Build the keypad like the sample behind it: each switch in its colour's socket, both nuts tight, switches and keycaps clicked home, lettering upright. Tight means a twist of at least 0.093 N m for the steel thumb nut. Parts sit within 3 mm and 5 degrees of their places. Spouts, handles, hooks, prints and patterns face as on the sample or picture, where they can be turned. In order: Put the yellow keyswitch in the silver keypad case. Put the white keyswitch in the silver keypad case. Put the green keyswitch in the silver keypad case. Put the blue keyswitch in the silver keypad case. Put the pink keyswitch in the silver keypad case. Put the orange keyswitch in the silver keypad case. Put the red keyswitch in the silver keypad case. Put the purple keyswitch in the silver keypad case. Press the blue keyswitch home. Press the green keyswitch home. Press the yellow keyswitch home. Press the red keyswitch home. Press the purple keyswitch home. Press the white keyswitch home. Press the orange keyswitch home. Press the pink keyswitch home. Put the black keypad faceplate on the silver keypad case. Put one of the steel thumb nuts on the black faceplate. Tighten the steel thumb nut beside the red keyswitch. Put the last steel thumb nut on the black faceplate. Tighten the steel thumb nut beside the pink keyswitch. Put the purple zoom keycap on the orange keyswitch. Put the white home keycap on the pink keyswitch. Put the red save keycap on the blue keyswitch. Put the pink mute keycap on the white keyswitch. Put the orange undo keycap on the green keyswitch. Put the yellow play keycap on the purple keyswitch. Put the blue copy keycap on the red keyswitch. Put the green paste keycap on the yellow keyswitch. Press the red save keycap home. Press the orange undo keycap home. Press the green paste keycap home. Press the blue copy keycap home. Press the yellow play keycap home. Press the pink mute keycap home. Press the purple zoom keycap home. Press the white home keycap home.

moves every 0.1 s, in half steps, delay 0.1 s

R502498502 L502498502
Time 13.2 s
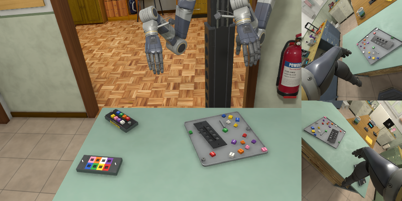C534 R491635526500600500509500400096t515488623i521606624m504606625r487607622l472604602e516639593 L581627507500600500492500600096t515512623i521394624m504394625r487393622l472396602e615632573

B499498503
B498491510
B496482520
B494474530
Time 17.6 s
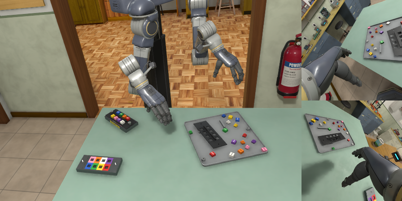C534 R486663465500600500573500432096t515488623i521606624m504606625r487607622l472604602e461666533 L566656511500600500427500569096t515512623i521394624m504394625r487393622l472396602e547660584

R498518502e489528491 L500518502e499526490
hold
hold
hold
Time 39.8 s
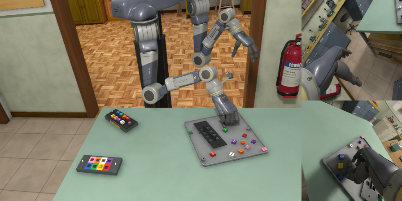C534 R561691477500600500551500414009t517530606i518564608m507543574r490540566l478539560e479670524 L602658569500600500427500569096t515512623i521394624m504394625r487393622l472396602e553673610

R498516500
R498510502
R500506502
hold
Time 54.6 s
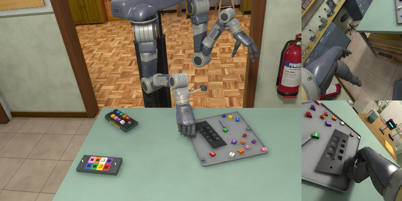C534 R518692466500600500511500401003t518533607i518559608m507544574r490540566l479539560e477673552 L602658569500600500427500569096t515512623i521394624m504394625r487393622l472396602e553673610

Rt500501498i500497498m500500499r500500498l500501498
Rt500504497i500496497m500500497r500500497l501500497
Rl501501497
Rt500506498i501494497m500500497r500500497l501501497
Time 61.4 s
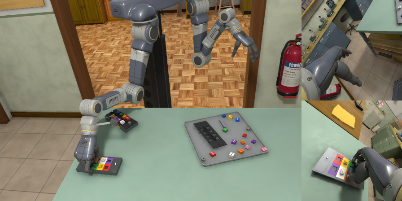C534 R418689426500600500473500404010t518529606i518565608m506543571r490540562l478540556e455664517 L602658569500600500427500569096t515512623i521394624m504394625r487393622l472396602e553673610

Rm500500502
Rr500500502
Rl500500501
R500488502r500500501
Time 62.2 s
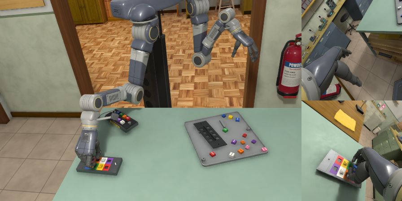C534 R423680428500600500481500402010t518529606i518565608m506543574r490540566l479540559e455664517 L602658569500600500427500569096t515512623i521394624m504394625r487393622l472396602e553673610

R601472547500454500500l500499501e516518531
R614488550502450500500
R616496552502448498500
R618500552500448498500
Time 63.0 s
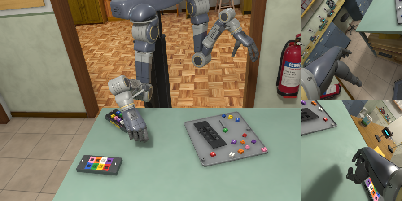C534 R473677450499600500554500416010t518529606i518565608m506543574r490540566l478539560e467671530 L602658569500600500427500569096t515512623i521394624m504394625r487393622l472396602e553673610

R616500552502448498500
R616500552502448498500
R614498550500448498500e504500506
R614498550500450498500
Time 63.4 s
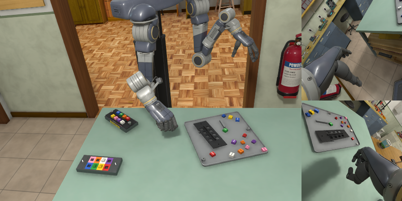C534 R499677462500600500583500444010t518529606i518565608m506543574r490540566l478539560e470672533 L602658569500600500427500569096t515512623i521394624m504394625r487393622l472396602e553673610

R614498550500450498500
R616500550502448500500
R614500550502450500500
R614498550500450498500
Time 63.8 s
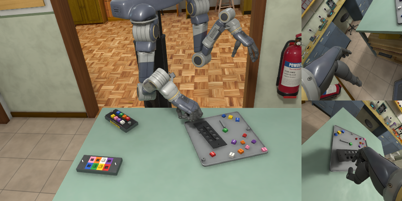C534 R524677473499600500598501480010t518529606i518565608m506543574r490540566l478539560e470671528 L602658569500600500427500569096t515512623i521394624m504394625r487393622l472396602e553673610

R614498550500450498500
R614502550500450498500e510480435
R610510549500452498500
R593528542500458498500
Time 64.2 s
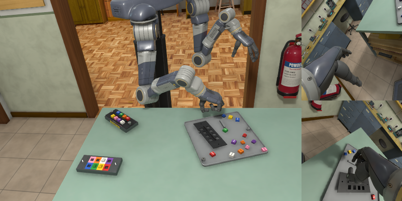C534 R549678484499600500598501518010t518529606i518565608m506543574r490540566l478539560e474667515 L602658569500600500427500569096t515512623i521394624m504394625r487393622l472396602e553672610

R572544531500468498500
R539540517500484498500
R513526507500494498500
R502512500
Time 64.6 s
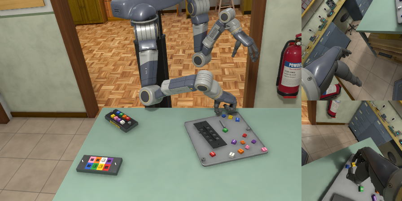C534 R560686489499600500594501534010t518529606i518565608m506543574r490540566l478539560e477666512 L602658569500600500427500569096t515512623i521394624m504394625r487393622l472396602e553672610

hold
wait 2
R498498502
hold
hold
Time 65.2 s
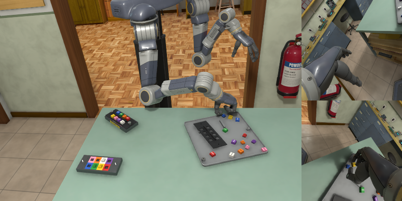C534 R560686489500600500594500534010t518529606i518565608m506543574r490540566l478539560e477666513 L602658569500600500427500569096t515512623i521394624m504394625r487393622l472396602e553672610

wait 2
R498504500500498500500
R498508500
R500516500500498500500
R500524500
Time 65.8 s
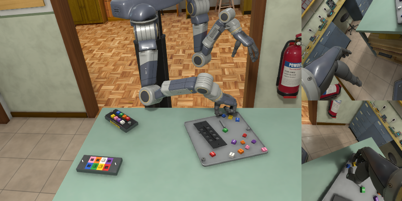C534 R560688488500600500594500535010t518529606i518565608m506543574r490540566l478539560e477666513 L602658569500600500427500569096t515512623i521394624m504394625r487393622l472396602e553672610

R498520502
R498512502
hold
hold
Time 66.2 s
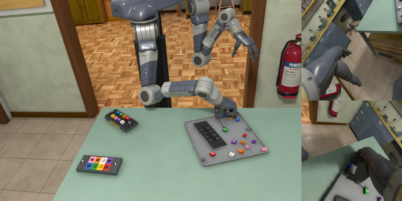C534 R560692488500600500594500535010t518529606i518565608m506543574r490540566l478539560e477667515 L602658569500600500427500569096t515512623i521394624m504394625r487393622l472396602e553672610

hold
Rt500505500i500495500
hold
Ri501495500
Rt500502500i501495500
Ri501495500
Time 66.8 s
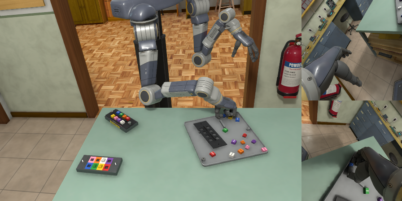C534 R560692488500600500594500535003t518534606i518560608m506543574r490540566l478539560e477667515 L602658569500600500427500569096t515512623i521394624m504394625r487393622l472396602e553672610

Rt500498499i500499499
Rt500501498i500497498m500500499r500500499l501500499
Rt500504497i500496497m500500497r500500497l501500497
hold
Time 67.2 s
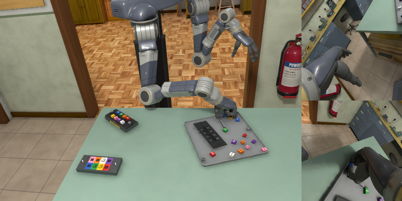C534 R560692488500600500594500535004t518532606i518559608m506543573r490540566l479539559e477667515 L602658569500600500427500569096t515512623i521394624m504394625r487393622l472396602e553672610

Rt500506497i501493497m500500497r500500497l501500497
Rm500500497r500500497l501500497
Rm500500497
Rm500500497r500500497l500500498
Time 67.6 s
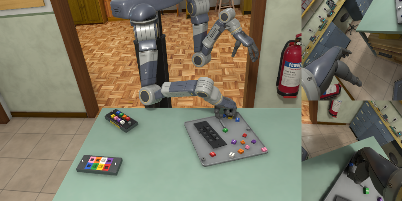C534 R560692488500600500594500535003t518533606i518559608m506543569r490540562l479539555e477667515 L602658569500600500427500569096t515512623i521394624m504394625r487393622l472396602e553672610

R500494500m500500497r500500497l500500498
R498486500
R488466497500504498500m500500497r500501498l500501498
R471442490500512498500
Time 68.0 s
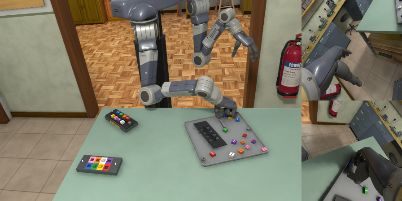C534 R559690488500600500594500535003t518533606i518559608m506543566r491540559l479539553e476667514 L602658569500600500427500569096t515512623i521394624m504394625r487393622l472396602e553672610

R444436480498522498500
R414448468498534498500m500501498r499501499l500501499
R393468461498544496500
R389486459498548496500
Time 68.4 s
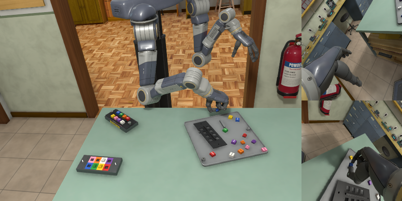C534 R545677482502600498599498515003t518533606i518559608m506544563r490541557l479541552e472669522 L602658569500600500427500569096t515512623i521394624m504394625r487393622l472396602e553672610

R389496457498548498500t500506498m500501500r500501499l500501499
R387500458496546498500
R387502458496546498500
R389502457496546500500
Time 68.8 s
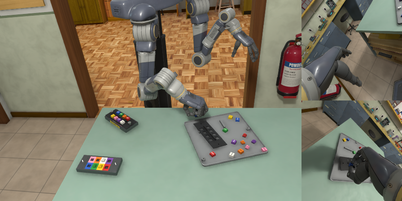C534 R520676472504600495597495478004t518533607i518558608m506545563r490542556l478542551e472672535 L602658569500600500427500569096t515512623i521394624m504394625r487393622l472396602e553672610

R389500457496548500500
R387500458496548500500
R389500457496546500500
R389500457494546500500e490500499
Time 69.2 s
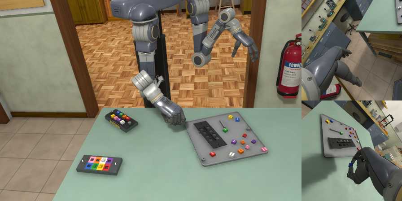C534 R495677462503600491583493445004t518533607i518558608m506545563r490542556l478542551e473673539 L602658569500600500427500569096t515512623i521394624m504394625r487393622l472396602e553672610

R389500457494548502500e486500495
R389498457494548502500e485498491
R391498457494546502500
R391500457494546502500
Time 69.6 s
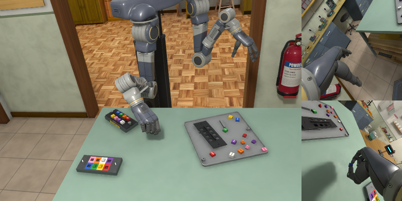C534 R470677452498599487558490419004t518533607i518558608m506545563r490542556l478542551e470672536 L602658569500600500427500569096t515512623i521394624m504394625r487393622l472396602e553673610

R391500459496548502500
R391498459496548502500
R391498457494548502500
R391498457494546504500
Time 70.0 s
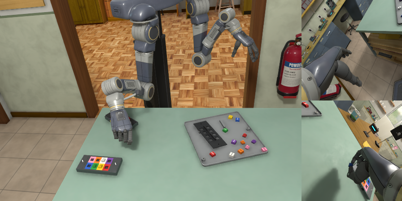C534 R446677442492599486525488404004t518533607i518558608m506545563r490542556l478542551e465671531 L602658569500600500427500569096t515512623i521394624m504394625r487393622l472396602e553673610

R393498457496546504500
R393500455496548504500e468484468
R403510461496544506500e472486474
R422526467496534506500
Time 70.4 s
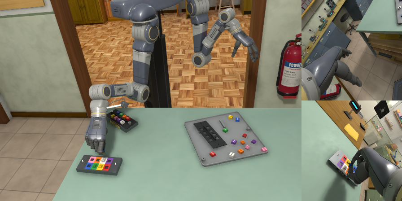C534 R421677432485598488490486401004t518533607i518558608m506545563r490542556l478542551e458667524 L602658569500600500427500569096t515512623i521394624m504394625r487393622l472396602e553673610

R448532477496522504500
R477526492498510502500
R496514498
R502506502
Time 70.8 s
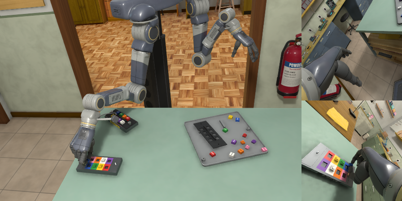C534 R411683428481598489477485404004t518533607i518558608m506545563r490542556l478542551e457667522 L602658569500600500427500569096t515512623i521394624m504394625r487393622l472396602e553673610

hold
R502498502
R502498502500502500500
hold
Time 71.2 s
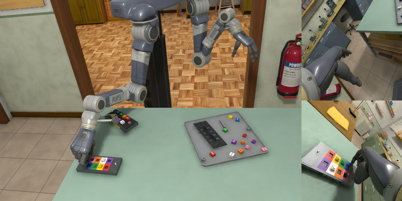C534 R412684427481598489477484404004t518533607i518558608m506545563r490542556l478542551e458667522 L602658569500600500427500568096t515512623i521394624m504394625r487393622l472396602e553673610

hold
hold
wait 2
R498500502500502500500
R496502500500504500500
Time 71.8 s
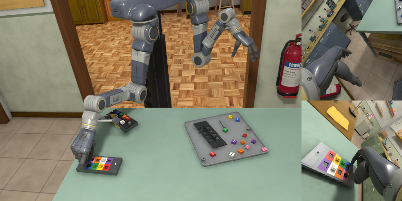C534 R412684428481598489475485404004t518533607i518558608m506545563r490542556l478542551e458667522 L602658569500600500427500569096t515512623i521394624m504394625r487393622l472396602e553673610

R498508500500504500500
R498512502
R500512504
R500510502
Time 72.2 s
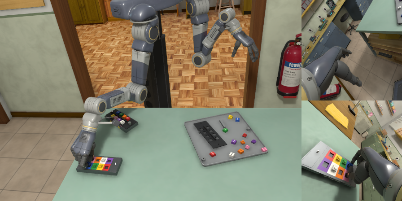C534 R411687427481598490474485405004t518533607i518558608m506545563r490542556l478542551e458667523 L602658569500600500427500569096t515512623i521394624m504394625r487393622l472396602e553673610

R500506502
R502502504
R502498504500502498500
R502498504504502494500t501507496r500501499
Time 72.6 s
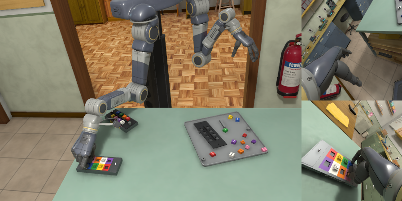C534 R411688427482598490473486405003t517534607i518558608m506545563r490542556l478542551e459667523 L602658569500600500427500569096t515512623i521394624m504394625r487393622l472396602e553673610

R498500502509500481500i501493497
R496502500514500473500t501506497
R496502500512500477500
R498502502509500483500
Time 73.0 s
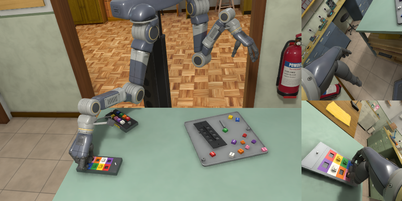C534 R411688427496600498472497404003t517534607i518557608m506545563r490543555l478542550e454664517 L602658569500600500427500569096t515512623i521394624m504394625r487393622l472396602e553673610

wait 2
R500502504
hold
Rt501506497i501496498
Rt500502499i500498499
Rt500499500i500501500
Rt500497500i500502500
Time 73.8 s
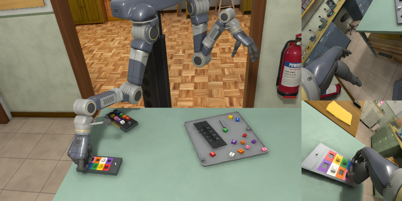C534 R412688427500600500471500404003t517533607i519557607m506545563r490543555l478542550e453663516 L602658569500600500427500569096t515512623i521394624m504394625r487393622l472396602e553673610

Rt500495501i499504500
Rt500495500i499505500
Rt500498500i499505501m500499505r500499504l500498504
Rm500500506l500499503
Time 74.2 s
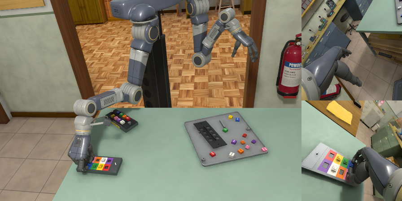C534 R412689427500600500471500404010t517528607i518562607m506545564r490542556l478541551e453663516 L602658569500600500427500569096t515512623i521394624m504394625r487393622l472396602e553673610

Ri500502500m500500506r500498507l501498506
Rm500500506r500499503l501499503
Rm500499505l500500502
Rm500499504r500500502l500500502
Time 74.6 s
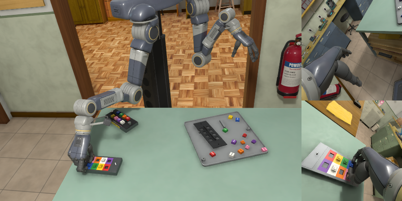C534 R412689427500600500471500404010t517529607i518564608m506544573r490541562l478540556e453663516 L602658569500600500427500569096t515512623i521394624m504394625r487393622l472396602e553673610

Rm500500502
R500496502m500500501
R500488502r500500502l500500502
R504476502500498500500r500500502
R524458504500494500500
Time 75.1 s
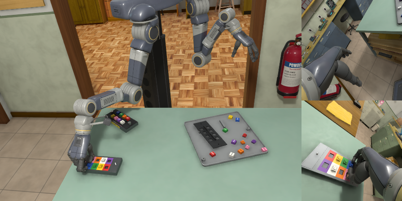C534 R412687427500600500472500404010t517529607i518565608m506544574r490541564l478539559e452662516 L602658569500600500427500569096t515512623i521394624m504394625r487393622l472396602e553673610

R552442504500488500500
R589452506500480500500
R615472506500474500500
R627488507500472498500e527516516
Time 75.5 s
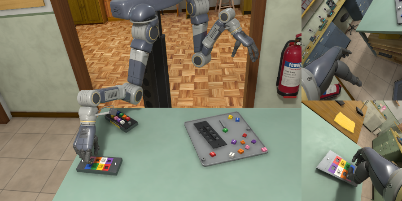C534 R426677428500600500483500401010t517529607i518565608m506544574r490541566l478540559e456664516 L602658569500600500427500569096t515512623i521394624m504394625r487393622l472396602e553673610

R627496507500472498500e525514518
R627500507500472500500
R627498507500470500500
R627498509500470498500
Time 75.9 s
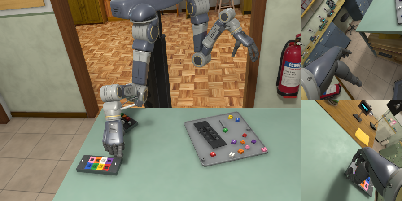C534 R458677430499600500508500400010t517529607i518565608m506544574r490541566l478540559e462667520 L602658569500600500427500569096t515512623i521394624m504394625r487393622l472396602e553672610

R629500509500470498500
R629498507500472498500
R627498507500472500500
R627498507500470500500
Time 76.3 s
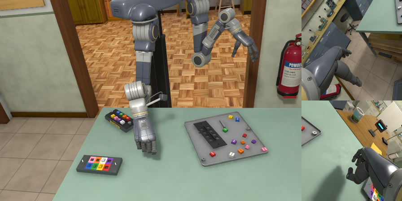C534 R484677431500600500527500404010t517529607i518565608m506544574r490541566l478540559e467668519 L602658569500600500427500569096t515512623i521394624m504394625r487393622l472396602e553672610

R627498507500472498500
R627498507500472498500e510490469
R627498507500470498500
R625498508500472500500
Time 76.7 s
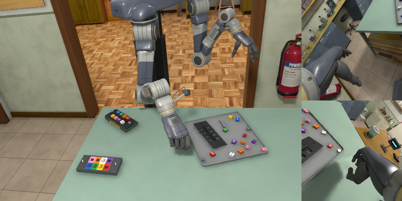C534 R512677433500600500548500412010t517529607i518565608m506544574r490541566l478540559e470666512 L602658569500600500427500569096t515512623i521394624m504394625r487393622l472396602e553673610

R627498507498472500500
R627498507498472498500
R627498507500470498500
R627502507500470498500
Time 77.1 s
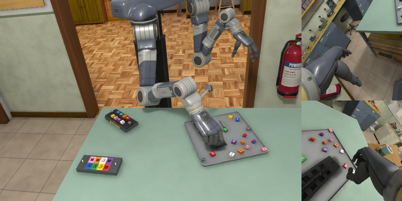C534 R541677434500600500566500425010t517529607i518565608m506544574r490541566l478540559e478660502 L602658569500600500427500569096t515512623i521394624m504394625r487393622l472396602e553673610

R623508508500472498500
R605526507498478498500
R579542505498482498500
R542540503500490498500
